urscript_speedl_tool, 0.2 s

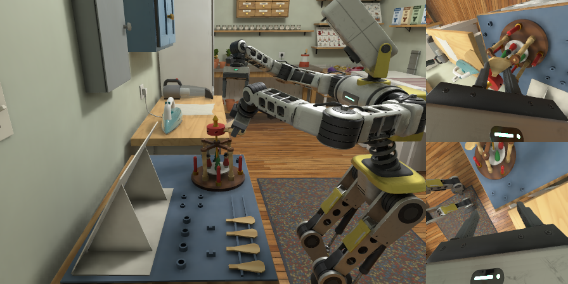R 95 265 1280, -8 94 -33, -97 0 25, 83. L 81 333 1004, -22 75 62, -36 53 -77, 30. Base. Camera 562, 0 35 94, 100 0 0

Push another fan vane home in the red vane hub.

speedl(in_tool([0.000, 0.000, 0.000, 0.00, 0.00, 0.00]), a=5) # right
rq_move(63) # right
speedl(in_tool([-0.028, -0.002, 0.023, -0.03, 0.03, 0.00]), a=5) # left
rq_move(255) # left
set_base([0.000, 0.000, 0.00])
